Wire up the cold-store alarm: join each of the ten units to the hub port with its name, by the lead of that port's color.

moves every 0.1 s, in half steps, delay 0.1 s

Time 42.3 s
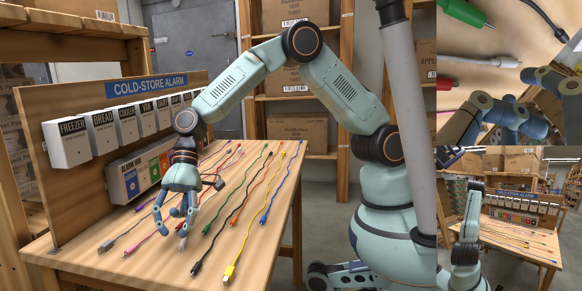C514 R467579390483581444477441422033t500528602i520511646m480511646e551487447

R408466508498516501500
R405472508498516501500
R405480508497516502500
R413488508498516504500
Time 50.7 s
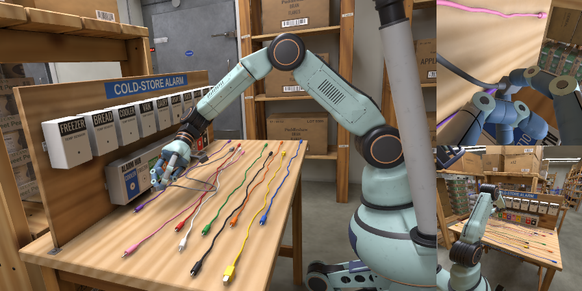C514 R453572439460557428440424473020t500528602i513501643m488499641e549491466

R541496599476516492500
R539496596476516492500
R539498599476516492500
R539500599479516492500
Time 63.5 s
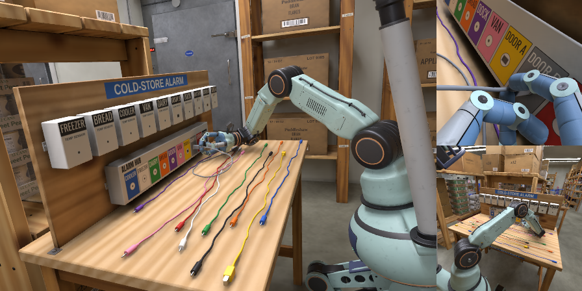C514 R476573536415500447447500585016t500527598i509503641m489503641e559514513

hold
Rt500499499i503502500m497502500
hold
Ri503503500m497503500
Ri503503499m497503499
Rt500501501i503503499m497504499
Ri503503499m498504499
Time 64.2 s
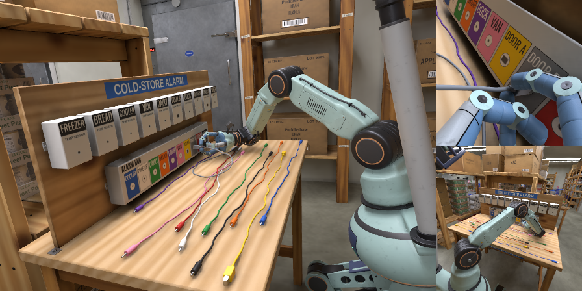C514 R476573536415500447447500585019t500526597i512504640m487505640e559514513

Rt500501502i505503501m497504500
Rt500501502i507504503m494504503
Rt500501502i503502502m498501502
Ri500501502m501500502
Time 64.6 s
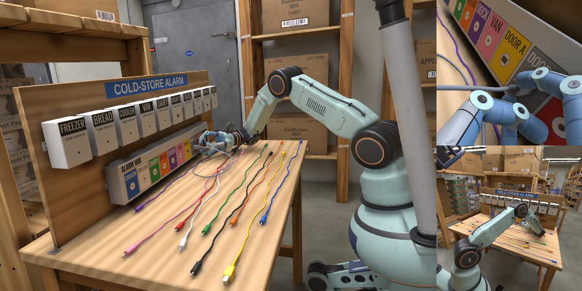C514 R476573536415500447447500585027t500527599i517508641m483509640e559514513

Rt500499498
Rt500499499i499500501m502499501
R501500502t500501502i502502504m497502505
R517500515i503502504
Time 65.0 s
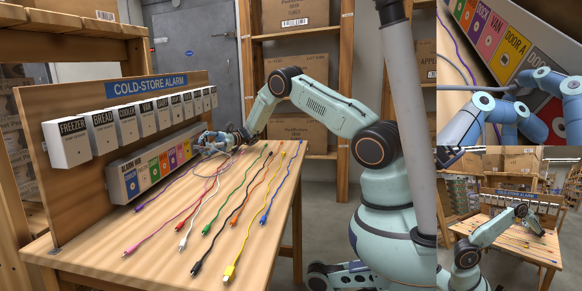C514 R476573536415500447447500585027t500527598i517509643m484509642e559514513

R530496528t500501503
R530480521510500496500
R522464505519500493500t500500501
R510454482527500490500
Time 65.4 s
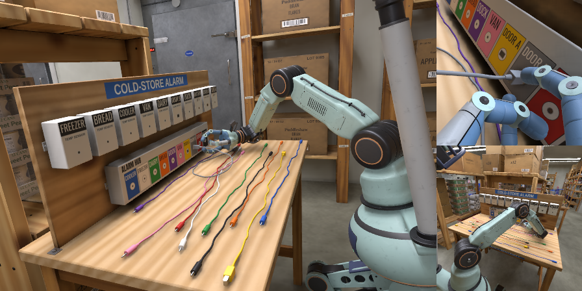C514 R480571540415502447447498585034t500528602i520511647m480511647e562512515

R499456465531500490500
R491462449536500489500
R487468438535500488500
R481470425536500486500
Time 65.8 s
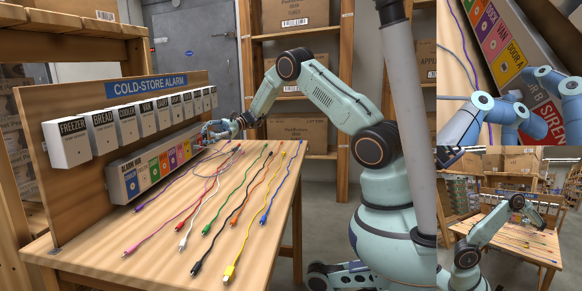C514 R481563534416520450447483583034t500529602i520511647m480511647e566497504

R477474418536500486500
R471480409535500488500
R467486403535500488500
R465490399535500488500
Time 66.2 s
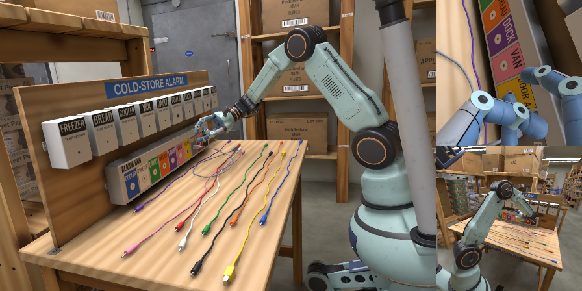C514 R476558516418540459445467577034t500528602i520511647m480511647e570483485

R466492401533500489500
R464496402530500488500
R462500399530500488500
R463504400530500488500
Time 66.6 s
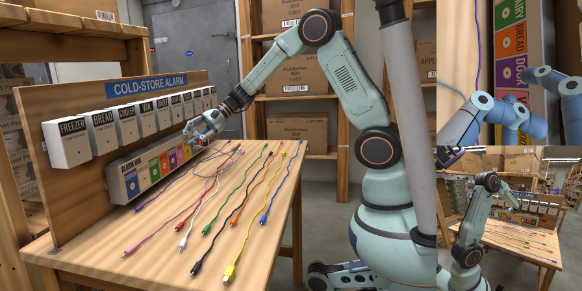C514 R468557494422556471442454567034t500529602i520511647m480511647e576475469

R465506404530500488500
R467506414528500492500
R470506427525500494500
R476504444517500494500
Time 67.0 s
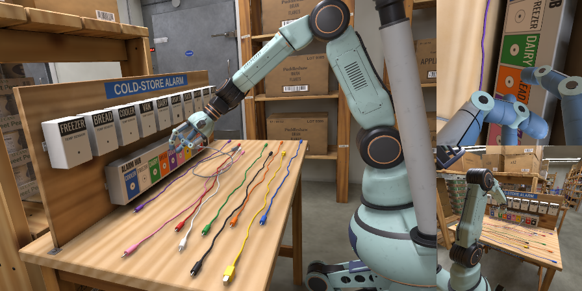C514 R460558474427567485438445556034t500528602i520511647m480511647e578472462

R483504459513500494500
R486504466510500496500
R488504470511500498500
R490506473510500496500
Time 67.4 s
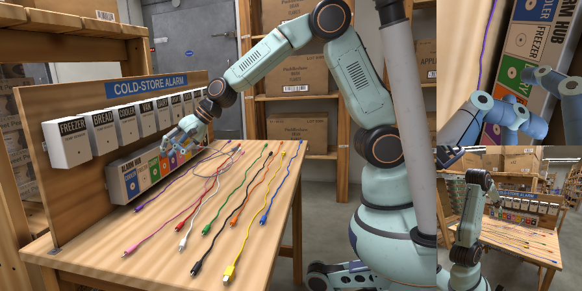C514 R456559464430571493436441549034t500529602i520511647m480511647e576473460

R490504473508500497500
R488504474508500497500
R490504473510500496500
R490508469511500495500
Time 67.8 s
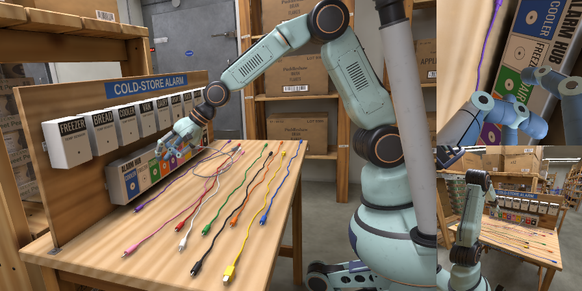C514 R454560458431573498435439545034t500528602i520511647m480511647e573474458

R486508466511500495500
R483510459516500495500
R479514447520500494500
R474518436528500492500
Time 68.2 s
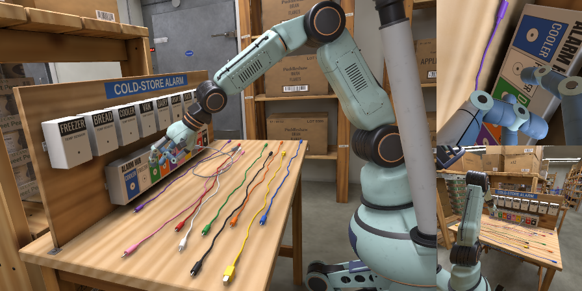C514 R451562450434575505432438539034t500529602i520511647m480511647e569476456

R471522431531502490500
R472526433522502493500
R474532441512500497500
R483532459
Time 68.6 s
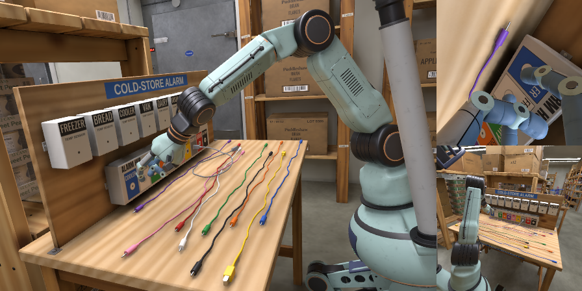C514 R445567436439577520429436528034t500529602i520511647m480511647e558482447

R490530476
R496518490
hold
hold
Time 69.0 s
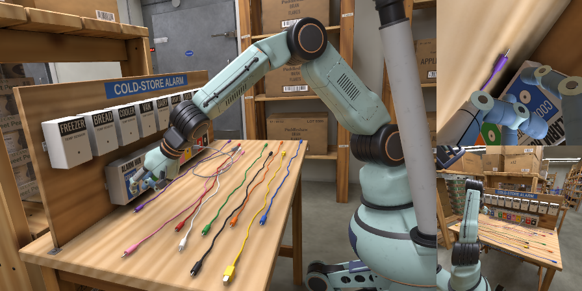C514 R442573430439576522428435526034t500528602i520511647m480511647e553486444

hold
hold
hold
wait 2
R497500499
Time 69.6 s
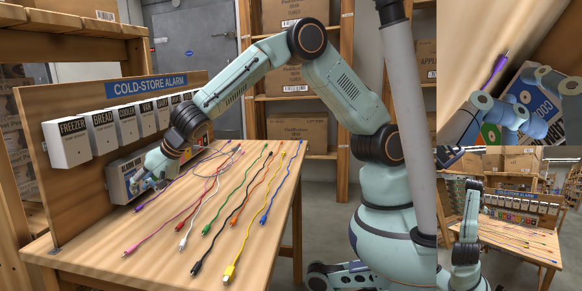C514 R443573430439576522428435526034t500528602i520511647m480511647e553486444

hold
R500500500
hold
R499506510
R496518524501500502500
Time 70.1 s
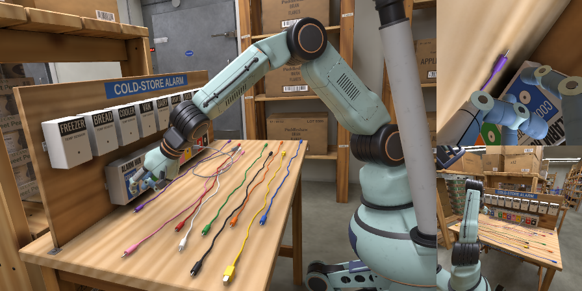C514 R442573430439576522428435526034t500529602i520511647m480511647e553486444

R494530539502500503500
R492538550502500503500
R489542547502500503500
R488540534
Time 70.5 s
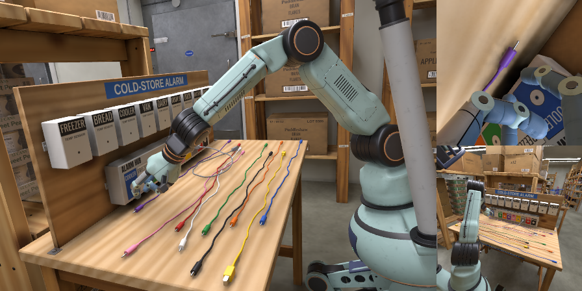C514 R441578438438575523430434526034t500528602i520511647m480511647e551487446

R488532519499500503500
R488522510
R490516504
R496510500
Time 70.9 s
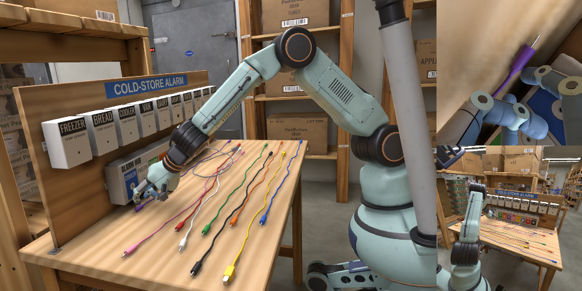C514 R438586443437574523431433526034t500529602i520511647m480511647e548491447

R503506498500502500500
R513502494500508500500
R523500488502516499500
R534500483502526499500
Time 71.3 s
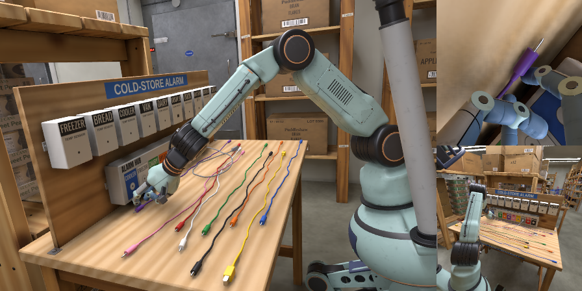C514 R439587443437574524432433528034t500528602i520511647m480511647e547491446

R539500480501534502500
R541500479501536502500
R540500477500536500500
R538500478499536498500
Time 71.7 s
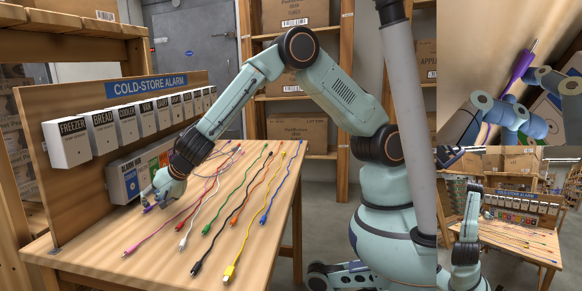C514 R447587439444573539440432542034t500529602i520511647m480511647e548491442

R528492485501528497500
R508478495502514499500
R498462501
R495444503500500500500
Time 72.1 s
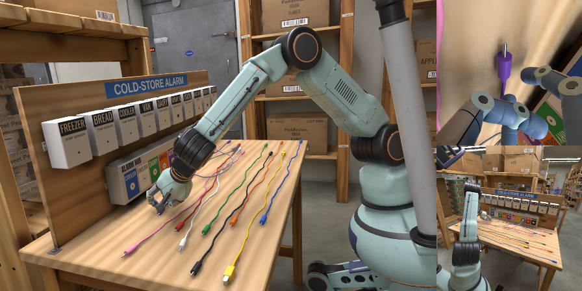C514 R453585436453574549449432553034t500529602i520511647m480511647e548491438

R495450503
R498476501
hold
hold
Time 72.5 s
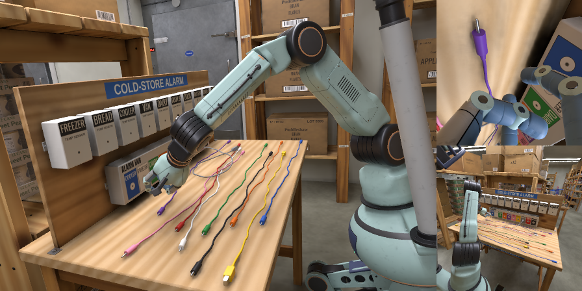C514 R452576437453574548449433553034t500528602i520511647m480511647e551488439

hold
R500486500500494500500
R500470500500486500500
R501464502500478500500
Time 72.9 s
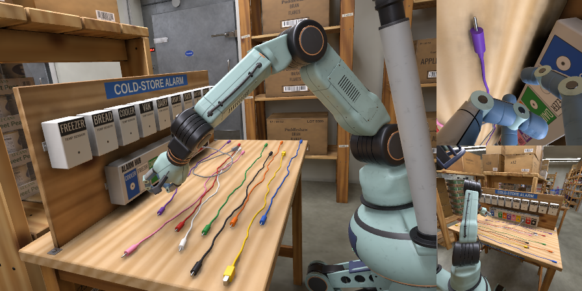C514 R452574437451574547447432551034t500529602i520511647m480511647e552488439

R501464502500472500500
R503464501500466500500
R503466501499464498500
R502468499499464498500
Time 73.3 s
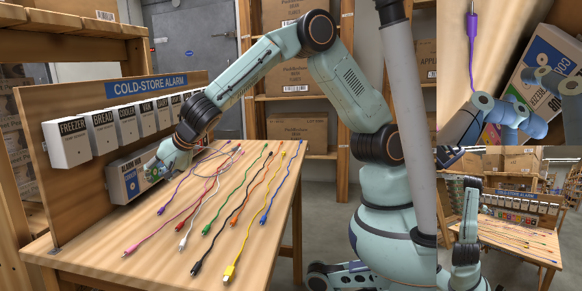C514 R452566436442574535437432538034t500528602i520511647m480511647e559482444

R500472500500464500500
R500476500500464500500
R503480501501464497500
R502482499501466497500
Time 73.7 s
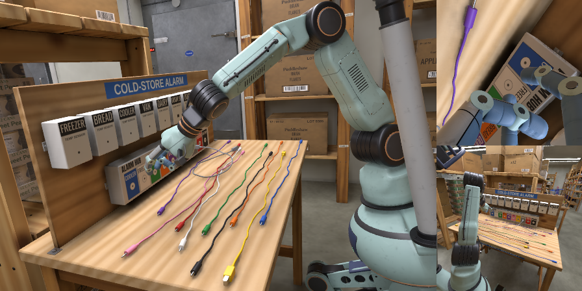C514 R452560436435574519428433519034t500529602i520511647m480511647e566477449

R500484500499466498500
R500488500500470500500
R500490500500472500500
R502496499499476498500
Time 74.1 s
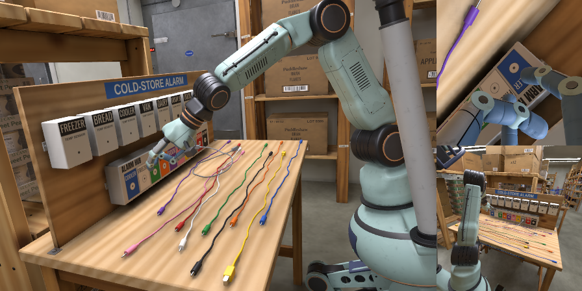C514 R453557435433575503425433501034t500529602i520511647m480511647e571475453

R500496500500478500500
R500496500500478500500
R501498497500480500500
R499498498500480500500
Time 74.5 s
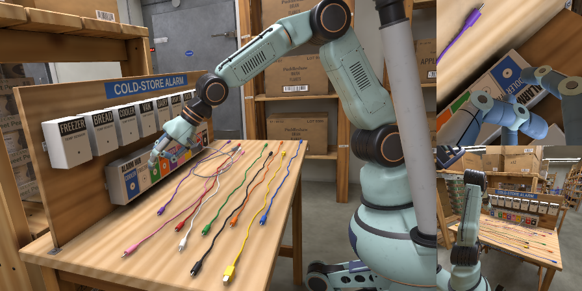C514 R453556435434575492426434489034t500528602i520511647m480511647e572474454

R500500500502480499500
R500500500502480499500
R500500500500478500500
R502502499499476498500
